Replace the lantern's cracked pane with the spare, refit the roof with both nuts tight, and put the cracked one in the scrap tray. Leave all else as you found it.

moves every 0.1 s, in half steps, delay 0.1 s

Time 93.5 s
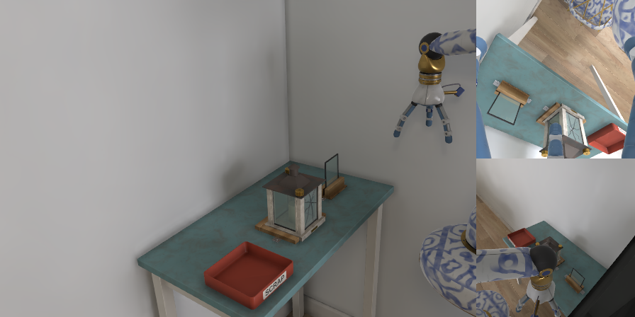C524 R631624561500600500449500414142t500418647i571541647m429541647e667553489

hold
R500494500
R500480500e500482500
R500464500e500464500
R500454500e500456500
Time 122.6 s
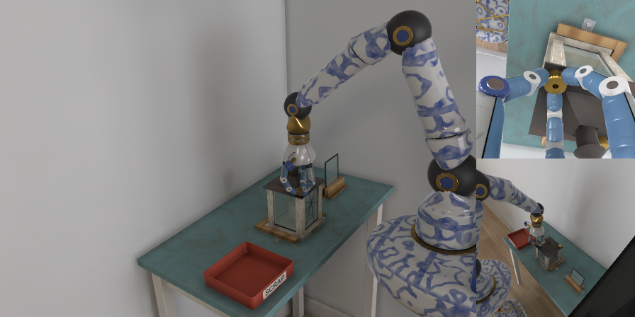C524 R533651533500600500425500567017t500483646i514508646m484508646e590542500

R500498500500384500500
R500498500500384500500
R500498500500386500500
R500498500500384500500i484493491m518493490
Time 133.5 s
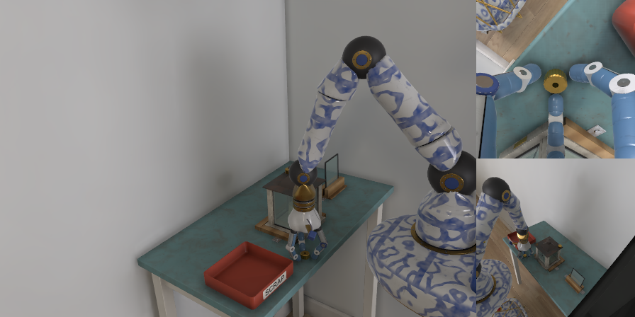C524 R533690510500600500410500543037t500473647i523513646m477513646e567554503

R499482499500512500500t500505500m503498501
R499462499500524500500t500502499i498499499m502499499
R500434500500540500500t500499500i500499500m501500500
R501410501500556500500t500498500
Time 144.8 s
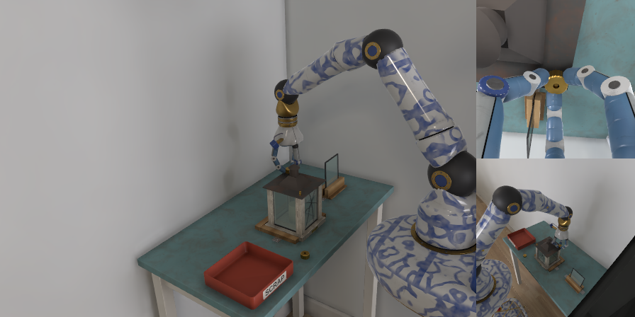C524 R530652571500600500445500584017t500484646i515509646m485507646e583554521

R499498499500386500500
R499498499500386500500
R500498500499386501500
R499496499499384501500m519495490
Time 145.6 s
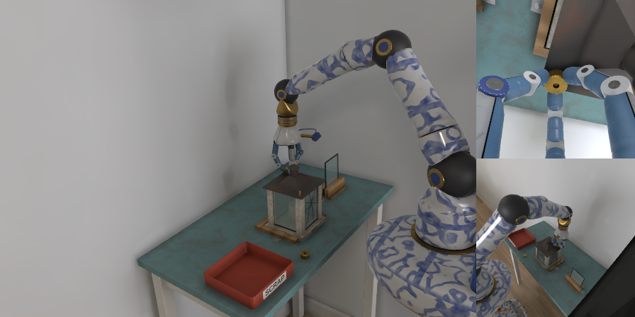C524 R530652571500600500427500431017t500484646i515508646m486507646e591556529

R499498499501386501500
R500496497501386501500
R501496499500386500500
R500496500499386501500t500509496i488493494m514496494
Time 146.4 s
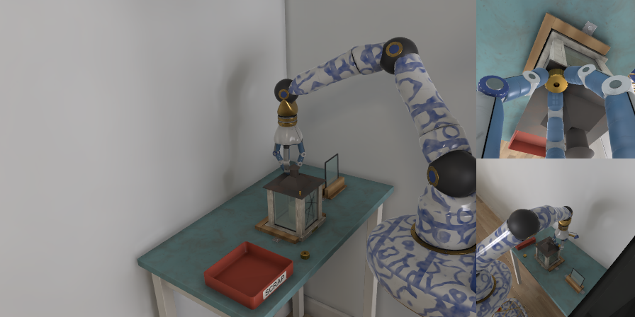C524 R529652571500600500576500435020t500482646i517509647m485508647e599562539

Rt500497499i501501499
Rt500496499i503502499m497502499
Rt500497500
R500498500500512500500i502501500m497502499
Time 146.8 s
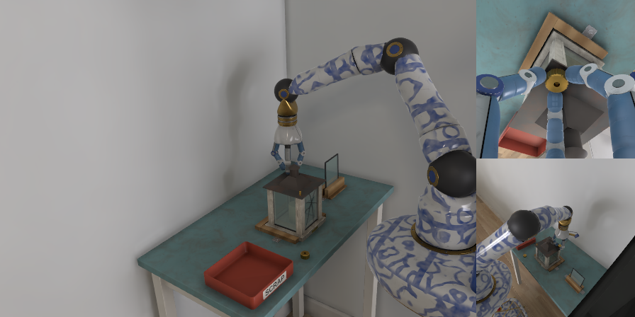C524 R529651571500600500579500438025t500479645i519510646m482509646e600563540

R501494499500554500500t500499501m498502501
R501492499500596500500t500499501i500501501m499502501
R500492500500612500500
R500492500499614499500t500499500e484484479
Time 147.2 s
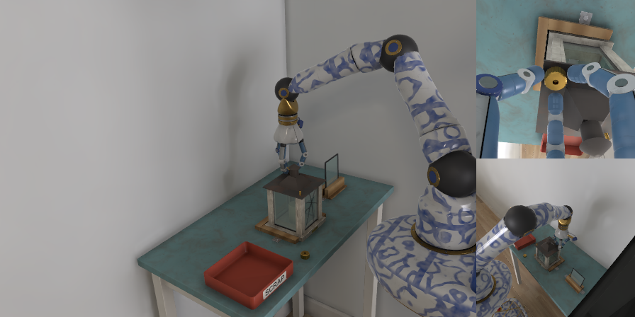C524 R530650571500600500540500408030t500477647i521511646m480512647e598560537

R500496500499616499500e484488482
R500498500500616500500
R500500500500614500500
R500500500500612497500
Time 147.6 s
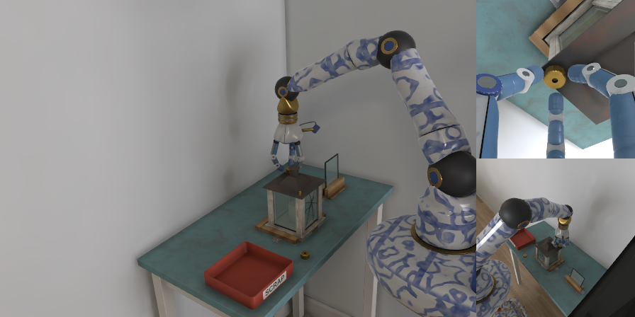C524 R530650571499600500454500411031t500477647i520512647m480512647e594557532

R500500500499614499500
R500498500500614500500
R503498500499614499500
R500500500499612499500
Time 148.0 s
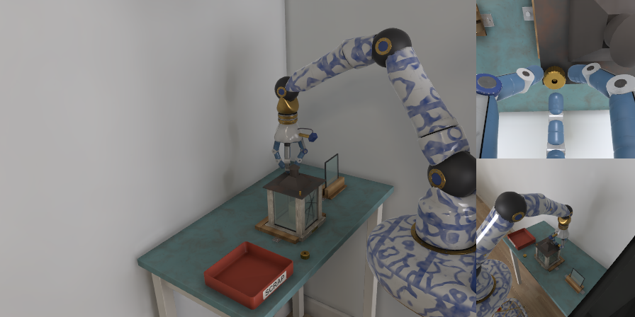C524 R530650571500600500402500478031t500477647i520512647m480512647e590554527

R499500501501612499500
R500500500501616499500
R501500499499614499500
R500500500499614499500
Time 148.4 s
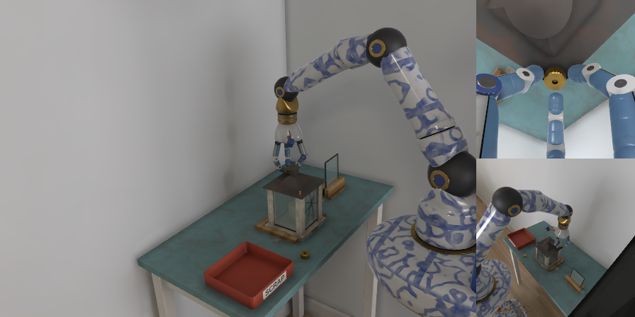C524 R530650571500600500421500561031t500477647i520512647m480512647e585553522

R500500500500614500500e487498488
R500498500501614499500
R500498500501614499500
R500500500500612500500
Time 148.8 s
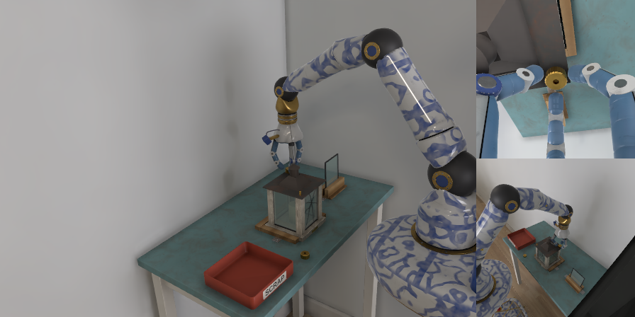C524 R530650571501600500496500600031t500477647i520512647m480512647e582553519

R500502500500614500500
R500506500500616500500
R500508500501614499500
R503508500501614499500t500503500i497498500m503497500
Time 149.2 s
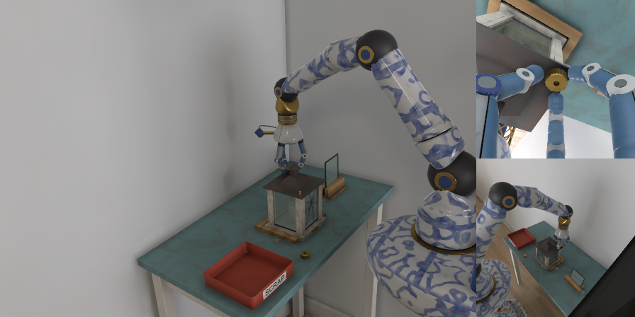C524 R529651571500600500574500567031t500477647i520512647m480512647e578553515

R501506499500612500500t500505500i495497500m505497500
R500502500500592500500m505497500
R500500500500508500500t500505500i495497500m505497500
R500500500500424500500t500505500i495497499m505497499
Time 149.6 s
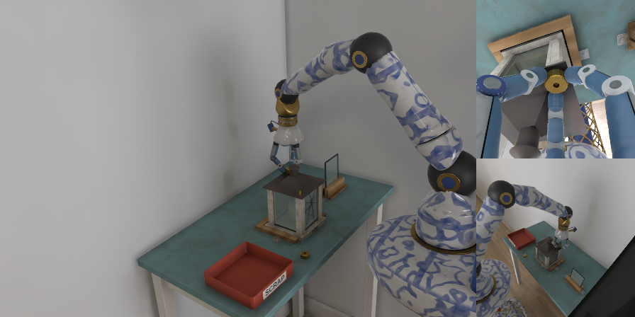C524 R530652571500600500599500511021t500481647i517510647m484509647e574554512

R500500500500392500500t500503500i499499499m501499499
R500500500500384500500t500505498i493494496m508496496e523498522
R500498500500384500500t500509495i487490492m514493492
R500498500499384501500t500512493i483487489m518491489
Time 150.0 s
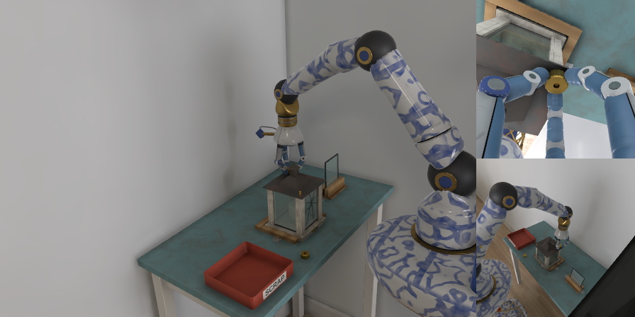C524 R530652571501600500566500575019t500483647i515511647m485508647e577553515

R499498499499386501500i484488490m518492490
R500498500500386503500
R499496499500384503500m517493491
R499496499500386500500i485487490
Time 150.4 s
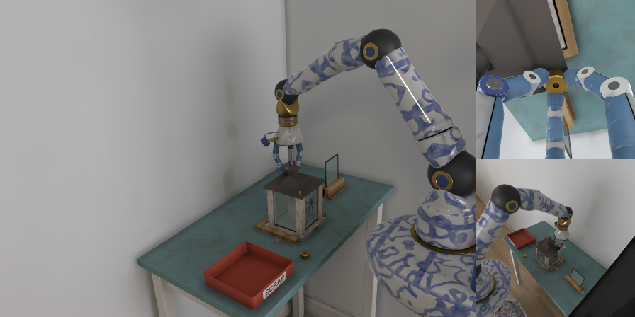C524 R530652571500600500485500599017t500483646i514510646m486507646e581553519

R499498499500386500500
R500498500500386500500
R500498500499386501500
R500498497499386501500
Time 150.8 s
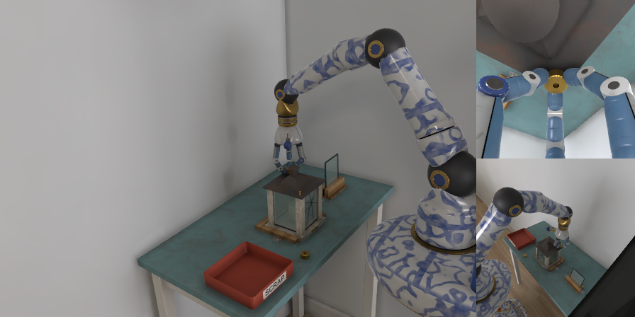C524 R530652571500600501414500551017t500483646i515510646m486507646e585554523

R500496497500386500500
R500496497500386500500e523508522
R501498499500386500500
R501498499499386501500
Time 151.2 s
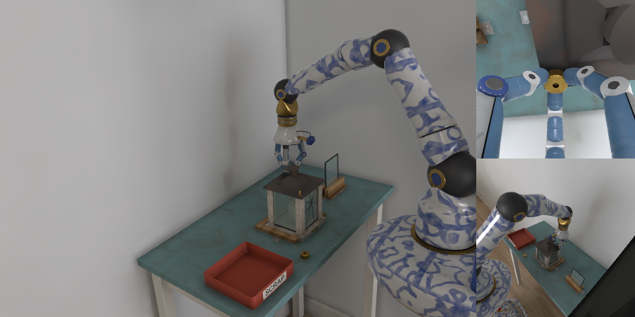C524 R530652571500600500406500467017t500483646i515509646m486507646e589555527

R500496497499388501500
R501496499501386501500t500513494i485487491m516494492
R501498499501386501500
R500496500499386501500
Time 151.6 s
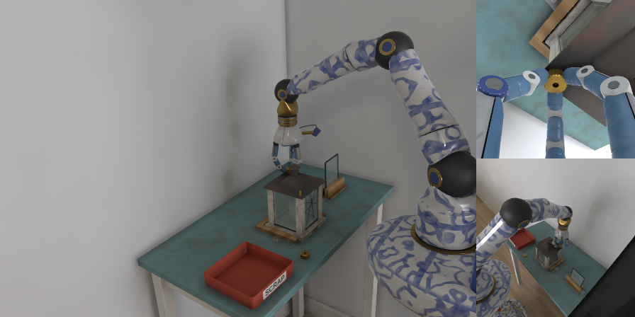C524 R530652571500600501475500403017t500483646i515509647m487507646e595558533

R500496500499386501500
R500496500501384501500t500509496i489491494m511496495
R500496500501386501500t500502499i496497498m503498498e523520528
R500496500500396500500t500499500i500500499m499500500
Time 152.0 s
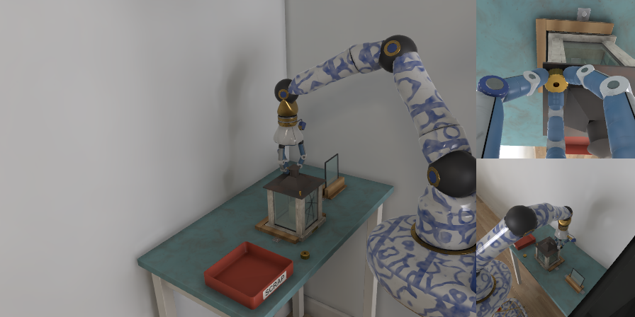C524 R529652571500600500550500413018t500483646i516509647m487508646e598561537

R501496501500440500500t500498500i501501500m499500500
R501498501500482500500t500498500i502500500m499501500
Rt500497500i502500500m499501499
R500500500t500496500i504501500m497502499
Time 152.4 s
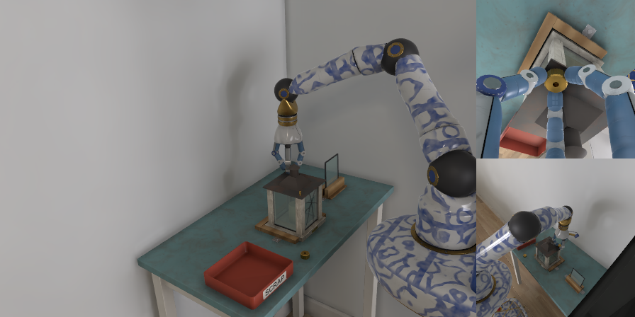C524 R530651571500600500578500438022t500481646i517510647m484509647e600563541

Rt500498500
R501498499500514500500t500499500i502501500
R500494500500558500500t500499500m498502500
R499492499500598500500
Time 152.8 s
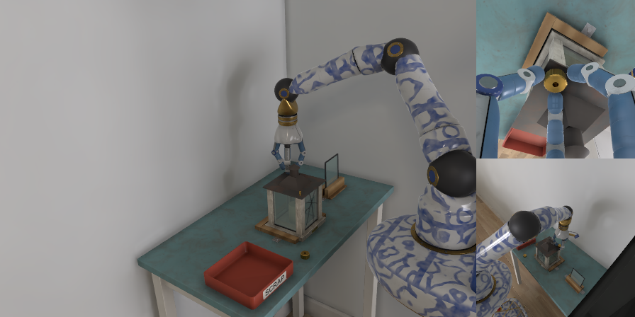C524 R530651571500600500565500424029t500478646i521511647m481510646e599562539

R500492497500612500500
R500494500500614500500
R501496501499614499500
R500498500499614499500i500501499
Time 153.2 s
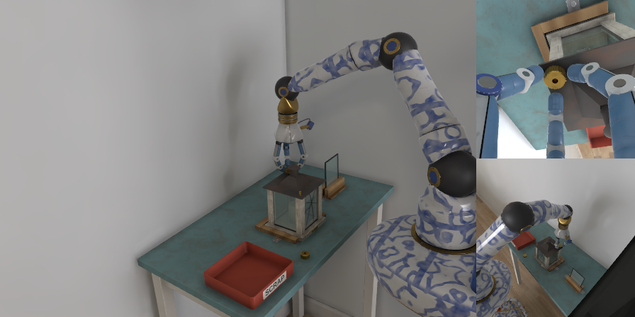C524 R530650571499600500484500401030t500477646i520511647m480512646e595558533

R500500500500614497500
R500498500501614499500
R500500500500616500500
R501500499499614499500e484494485
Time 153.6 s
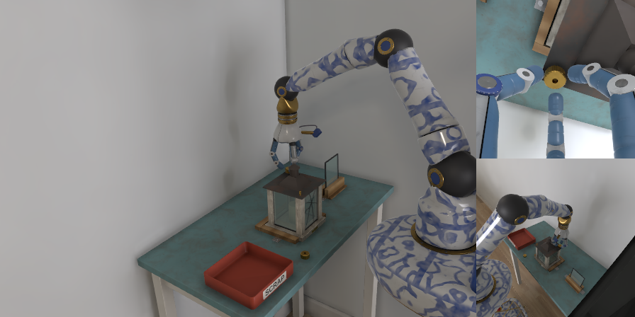C524 R530649571500600500414500449030t500477646i520512646m480512646e591555528

R500500500499614499500
R500500500501614499500
R500498500501614499500
R500498500500614500500
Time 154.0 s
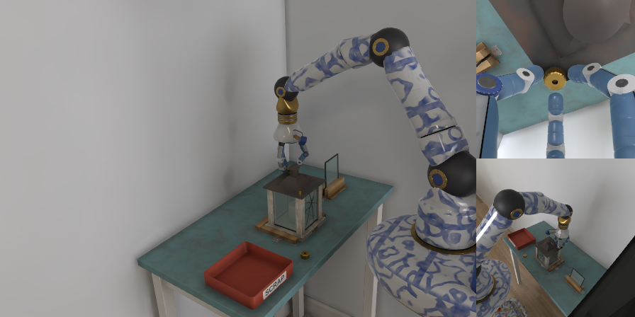C524 R530649571500600501406500534030t500477646i520512646m480512646e587553524

R501500501500614500500
R500500500499614499500
R500500500499614499500
R500500500500614500500
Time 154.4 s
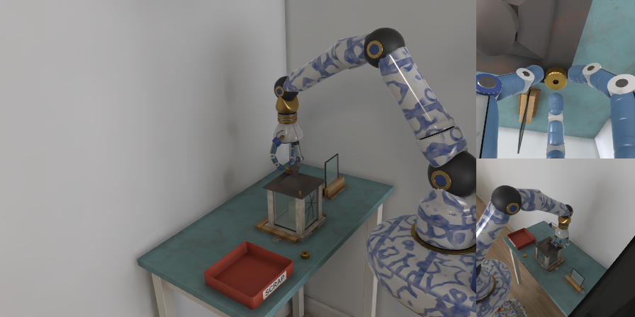C524 R530650571501600500466501594030t500477646i520512646m480512646e583553520

R500498500501614499500
R500500500501614499500e487500488
R500504500500614500500
R503506500500614500500
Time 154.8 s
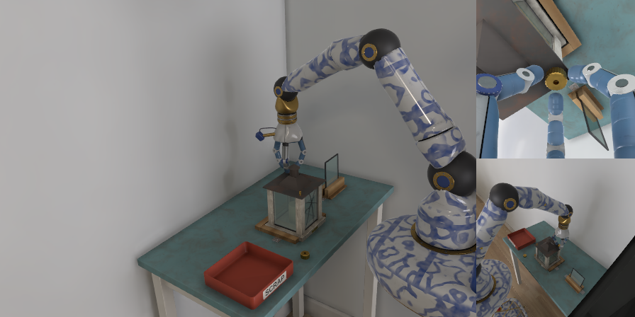C524 R529650571500600500541500591030t500477646i520512646m480512646e580553517

R501508499500614500500
R499508499500614500500t500504500i498498500m502498500
R500504500500614497500t500505500i497498500m503498500
R500502500500586497500
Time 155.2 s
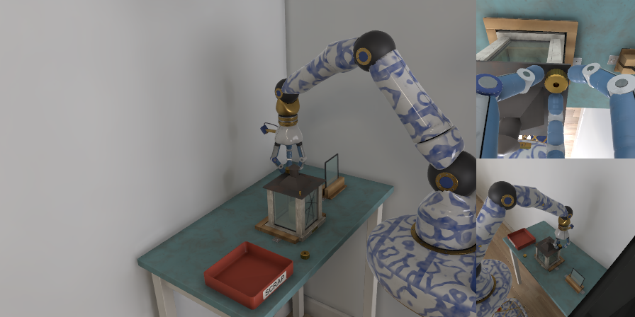C524 R530651571500600499596500527028t500478647i520511646m481511646e576553514

R500500500500496500500t500505500i496498500m504498500
R500500500501418501500t500505500i496498500m504498500
R501500501501390501500t500502500
R500498500500386500500i499500500m501500500
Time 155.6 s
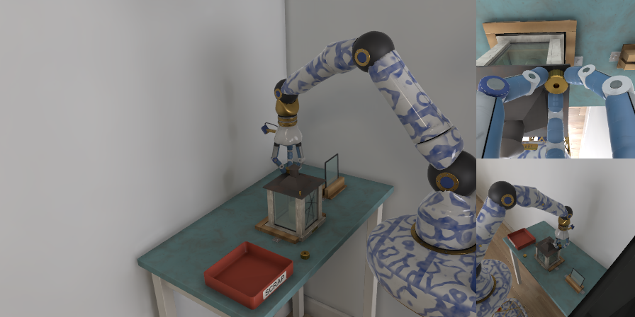C524 R529651571500600500591500542021t500483647i516510647m484509647e575553514

R500498500499384501500t500507497i494495497m507496497
R500498500499384501500t500511495i487491493m513494493
R500500500500384500500t500514493i484489491m518492490
R500498500501386501500i485490491
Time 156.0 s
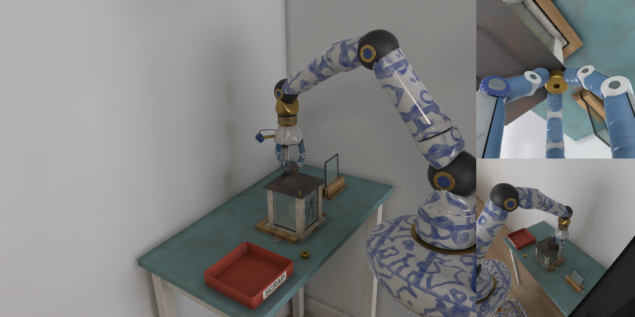C524 R530651571500600500526500597018t500484647i515509646m484508647e579553517

R500498500499386501500t500512494e524500524
R499498501499386501500
R499498501499384501500i485491491
R500498500500386500500
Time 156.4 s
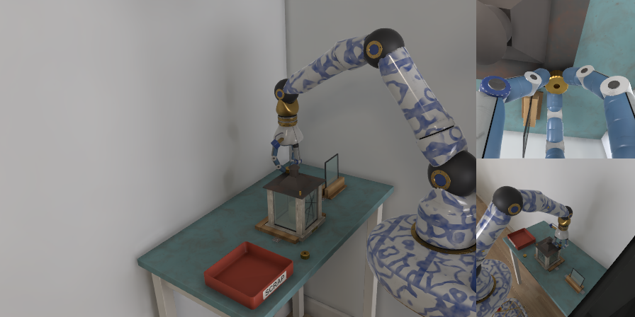C524 R530651571500600500433500575017t500485646i515508646m484508646e585554523

R500498500500386500500
R499498499499386501500
R499498499499388501500
R500498497501386501500
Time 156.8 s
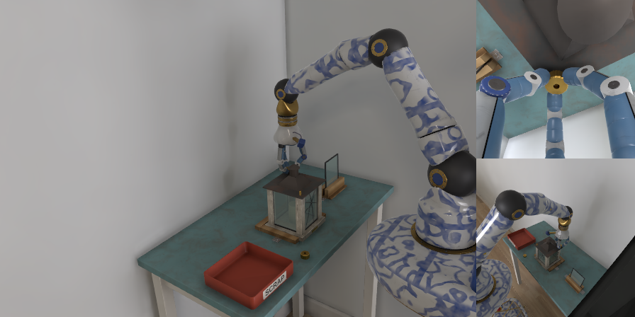C524 R530651571500600500400500508017t500484646i515508646m484508646e587554526

R500498497501386501500
R500498497499386501500
R500498497499386501500m518494490
R500498497500386500500e523516525
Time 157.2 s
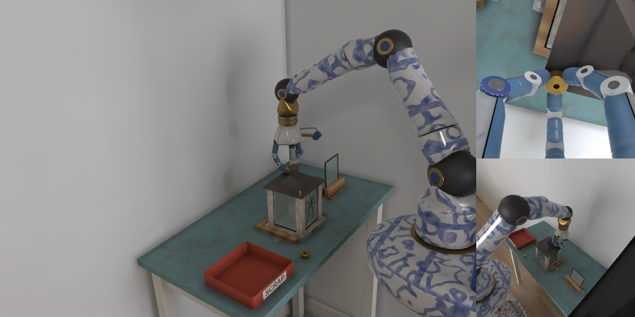C524 R530651571499600500438500421017t500484646i515508646m484508646e593556531

R500498497500386500500
R500498497500384500500
R500498497500384500500
R501498496499386501500t500508497i490495495m511496495
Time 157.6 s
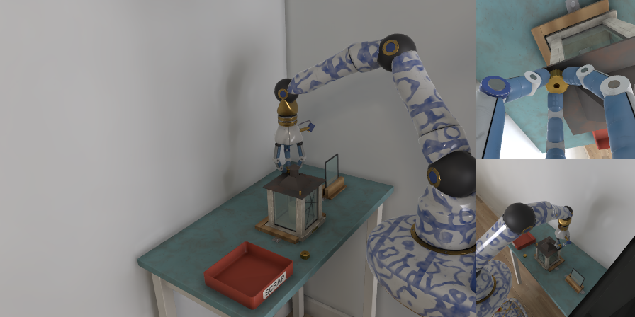C524 R529651571500600500510500401017t500484646i516508646m485508646e596559535

R501498499499386501500t500502499i497499499m502499499
R501498499500400500500t500499500i500501500m499500500
R500496497500444500500t500499500i501501500m499501500
Rt500498500m499501500
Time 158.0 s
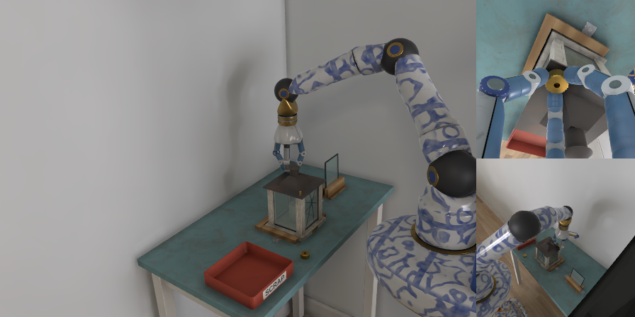C524 R530651571500600500577500436021t500483647i517509647m484509646e600563540

Rt500498499i502501499m498501499
Rt500496499i503502499m496502500
Rm498501500
R500498500500518500500t500497500i502501500m498501500
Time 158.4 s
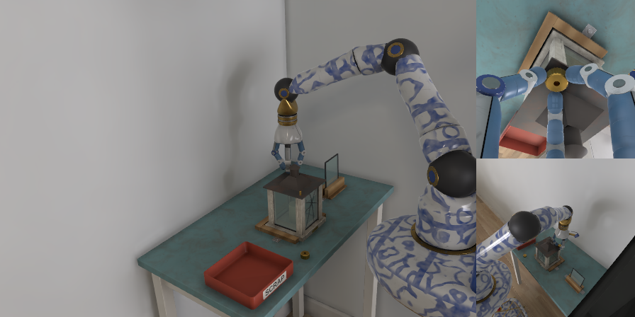C524 R530651571500600500578500438026t500479646i519511646m481510646e600563540

R500494500500562500500m499501500
R500492500500600500500i500500501
R500492500500612500500m499501501
R500494500500614500500t500499500e484482479
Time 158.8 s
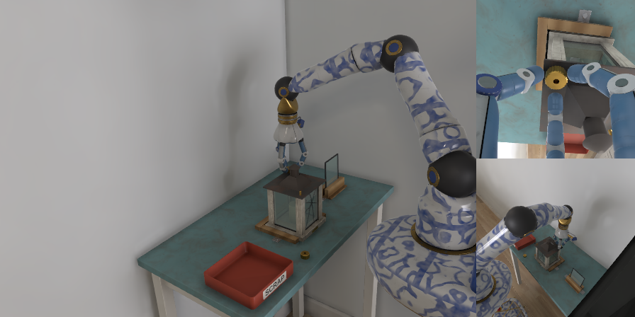C524 R529650571499600500535500406030t500477646i521511646m480511646e598561537

R501498499499614499500
R500500500499616499500
R500500500500612497500
R500498500500612497500
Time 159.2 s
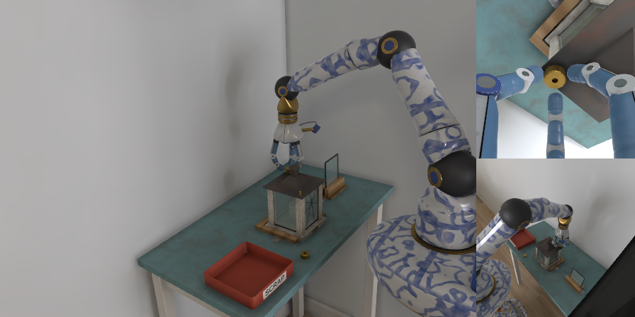C524 R529649571500600500451500413031t500476646i520511647m479512647e595557532

R500498500500614500500
R500500500500614500500
R501500499499614499500
R500500500499612499500
